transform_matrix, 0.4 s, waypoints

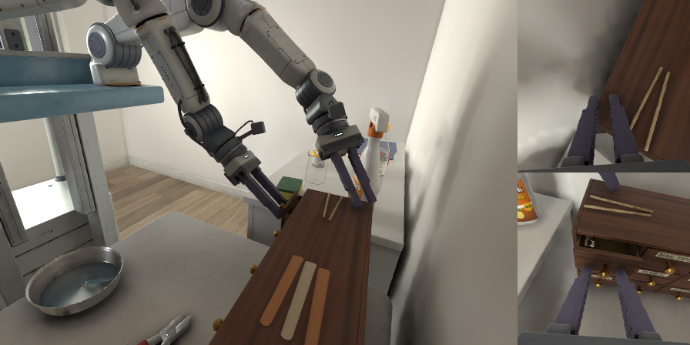R 835 117 140, 77 6 -64, 13 -99 7, 34. L 985 144 194, 59 -37 -72, -77 -54 -34, 15. Camera 1003 -323 413, -42 82 -39, 88 47 5
right matrix: 0.628 0.129 0.768 0.835 0.134 -0.989 0.056 0.117 0.767 0.068 -0.638 0.140; gripper: 0.034
left matrix: 0.265 -0.765 0.586 0.985 -0.754 -0.544 -0.369 0.144 0.601 -0.344 -0.721 0.194; gripper: 0.015

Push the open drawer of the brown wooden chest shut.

right matrix: 0.624 0.132 0.770 0.862 0.135 -0.989 0.060 0.119 0.770 0.067 -0.635 0.141
left matrix: 0.270 -0.770 0.578 0.984 -0.758 -0.540 -0.366 0.143 0.594 -0.339 -0.730 0.184; gripper: 0.016
